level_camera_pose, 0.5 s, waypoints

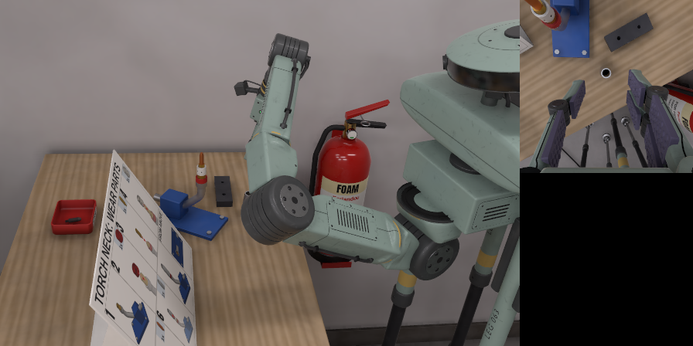R 28 662 1149, -21 97 14, 38 -5 92, 50. Base. Camera 863, 3 54 84, 100 -6 0
R507666537479597514538495592050 B500500500

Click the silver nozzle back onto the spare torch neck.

R508691538468592524559499581055
